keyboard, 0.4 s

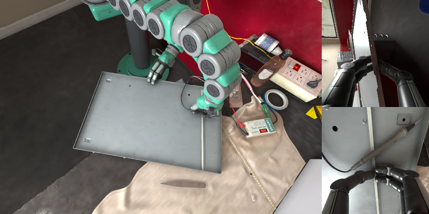R 194 627 242, 2 100 -3, 99 -2 -12, 0, tips 0 -9 129, 12 7 130, -12 6 131. L -23 626 404, -54 46 -70, 28 89 37, 1, tips 0 10 144, 12 -8 147, -12 -8 146. Camera 1395, 2 92 40, 100 -2 0

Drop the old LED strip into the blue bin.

R> s1 thumb 0 3 -1 index 0 -3 -1 middle 0 -3 -1 L> s1 x1 thumb 0 -1 -1 middle 0 -1 0
